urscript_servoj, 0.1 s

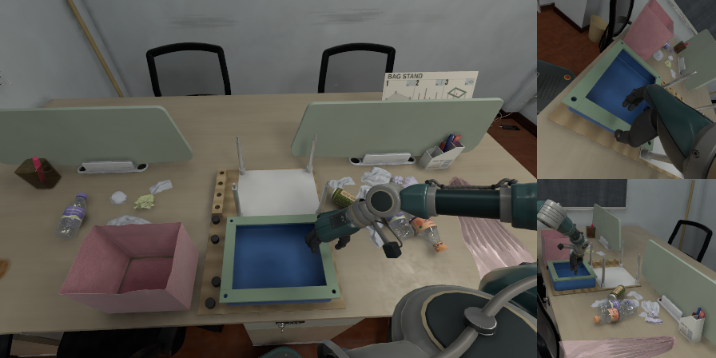R joints 58 96 -96 122 106 -33 -62, 305 -290 873, -1 -5 -100, 38 92 -5, 47, tips 15 16 124, 23 78 125, 6 78 126, -10 40 66, -21 39 59. Torso joints 751. Base. Head -24 49. Camera 123 -36 1470, 60 -27 -76, -41 -91 0
servoj([1.0105, 1.6678, -1.6801, 2.1303, 1.8510, -0.5695, -1.0870])
rq_move(129)
set_thumb([0.015, 0.016, 0.124])
set_index([0.023, 0.078, 0.125])
set_middle([0.006, 0.078, 0.126])
set_ring([-0.010, 0.040, 0.066])
set_little([-0.021, 0.039, 0.059])
set_torso([0.751])
set_base([0.000, 0.000, 0.0000])
set_head([-0.4189, 0.8542])

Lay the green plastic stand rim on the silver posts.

servoj([1.0104, 1.6688, -1.6814, 2.1272, 1.8569, -0.5696, -1.0935])
rq_move(128)
set_thumb([0.015, 0.016, 0.125])
set_little([-0.021, 0.038, 0.059])
